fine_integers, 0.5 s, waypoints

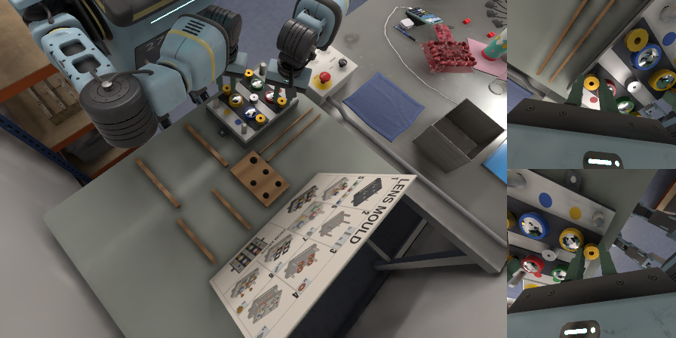R 313 18 82, 0 3 -100, -81 -58 -2, 26. L 454 109 82, 0 0 -100, -87 -50 0, 27. Base. Camera 719 -326 712, -24 32 -92, 70 71 6
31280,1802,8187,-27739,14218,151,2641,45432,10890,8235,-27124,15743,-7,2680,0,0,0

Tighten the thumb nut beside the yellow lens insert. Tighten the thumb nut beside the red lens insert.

31406,1819,8215,-15998,26807,296,1743,45465,10861,8195,-14693,27702,-27,1738,2,12,0
